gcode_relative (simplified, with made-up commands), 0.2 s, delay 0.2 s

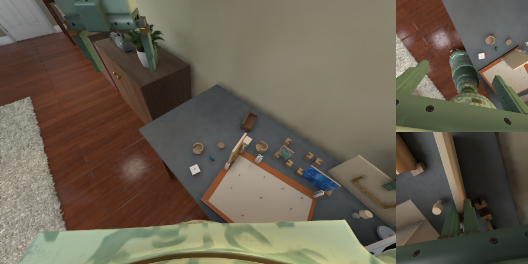R 234 -666 139, -2 -1 -100, 45 -89 0, 8. L 434 152 471, 0 0 -100, 0 -100 0, 110. Base. Head -2 54. Camera 117 -3 638, 59 -2 -81, -3 -100 0

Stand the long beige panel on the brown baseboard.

T1 G91 G1 X0.3 Y0.6 Z20.0 A0.0 B0.0 C0.0 S0.2
